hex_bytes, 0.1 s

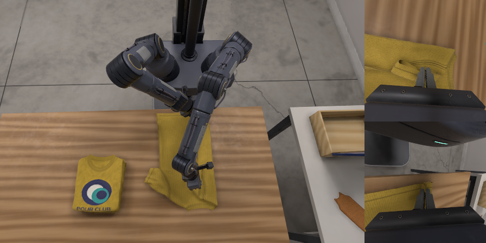R 159 1061 471, 56 82 11, 81 -57 16, 3. L 141 1055 122, 38 90 -20, 6 -24 -97, 3. Base. Camera 1892, 6 93 37, 100 -6 0

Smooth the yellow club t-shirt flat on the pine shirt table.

7FA8257ED800800800FE386381F7B081D7C480BFE7800800800
